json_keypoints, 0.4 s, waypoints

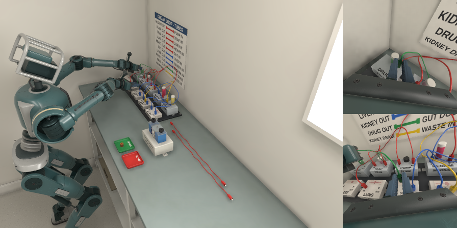R 622 211 106, 91 23 -35, 25 -97 0, 13. L 734 442 118, 79 43 -44, 48 -88 0, 13. Base. Camera 67 -1384 973, 38 74 -55, 89 -45 2
{"right": {"points": [513.4, 183.0, 147.9, 618.3, 226.7, 106.1, 626.4, 195.2, 106.0]}, "left": {"points": [639.6, 390.3, 170.7, 742.0, 427.8, 118.0, 726.4, 456.4, 118.2]}, "base": [0.0, 0.0, 0.000]}

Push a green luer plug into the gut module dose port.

{"right": {"points": [514.0, 182.4, 119.0, 620.4, 220.0, 77.0, 625.3, 200.6, 76.9]}, "left": {"points": [639.0, 390.9, 153.4, 738.7, 433.3, 100.9, 729.2, 450.9, 100.9]}, "base": [-0.1, 0.0, 0.000]}
